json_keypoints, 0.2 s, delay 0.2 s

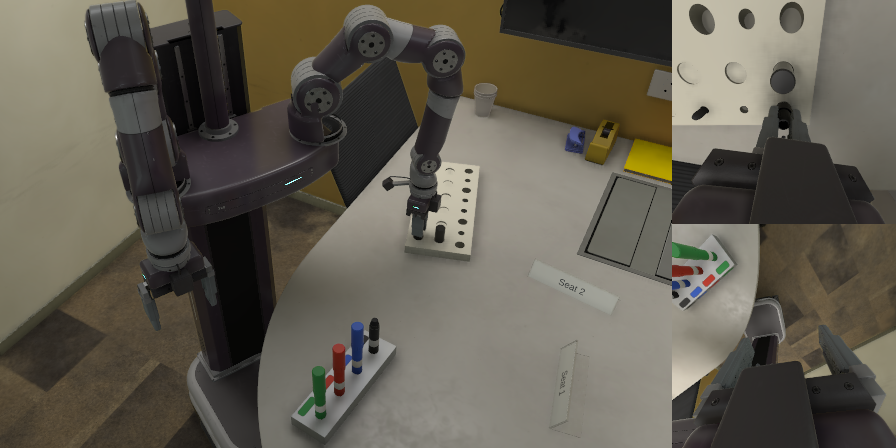R 342 -262 318, 0 0 -100, 0 -100 0, 94. L 174 416 53, 0 0 -100, 55 -83 0, 18. Base. Camera 1148 -443 1184, -64 40 -65, 54 84 -1
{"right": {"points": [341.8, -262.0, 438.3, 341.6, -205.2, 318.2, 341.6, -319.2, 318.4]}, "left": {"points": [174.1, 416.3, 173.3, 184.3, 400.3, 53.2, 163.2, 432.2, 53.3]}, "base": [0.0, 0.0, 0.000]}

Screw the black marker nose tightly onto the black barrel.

{"left": {"points": [186.3, 412.8, 191.3, 192.8, 405.3, 71.3, 178.9, 419.7, 71.3]}, "base": [0.0, 0.1, 0.000]}
